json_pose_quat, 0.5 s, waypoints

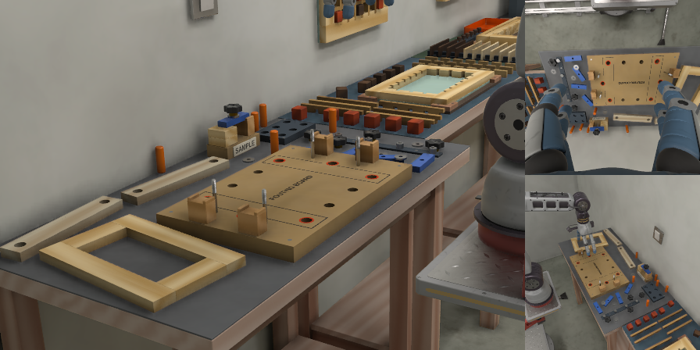R 621 -50 322, 0 0 -100, 0 100 0, 126, tips 18 -74 147, 18 74 147, -18 74 147, -18 -74 147. Base. Camera -59 1215 531, 55 -77 -34, -82 -57 -5
{"arm": {"position": [0.621, -0.050, 0.322], "rotation": [0.000, 0.000, -1.000, 0.000], "gripper": 0.126, "thumb": [0.018, -0.074, 0.147], "index": [0.018, 0.074, 0.147], "middle": [-0.018, 0.074, 0.147], "ring": [-0.018, -0.074, 0.147]}, "base": [0.000, 0.000, 0.000]}

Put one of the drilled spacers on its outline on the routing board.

{"arm": {"position": [0.622, -0.051, 0.261]}}
